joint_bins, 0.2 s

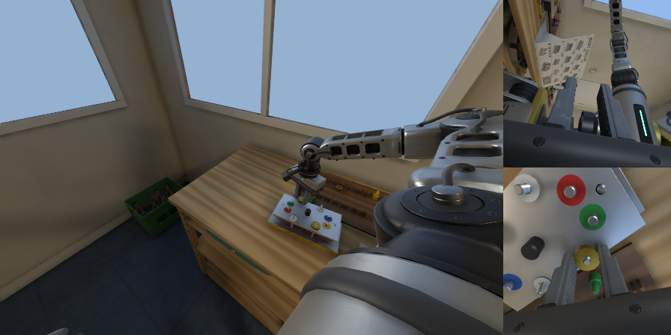R joints 62 95 -86 107 -95 66 110, 305 -483 864, 0 0 -100, 99 -12 0, 25. L joints 103 52 -147 108 -159 -66 126, 302 102 1001, -32 -95 0, -1 0 100, 25. Torso joints 432. Base. Camera 105 -58 1320, 60 -54 -59, -67 -75 0

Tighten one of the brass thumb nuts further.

127 128 128 128 128 127 145 0 128 128 128 128 128 128 128 57 128 128 128 128
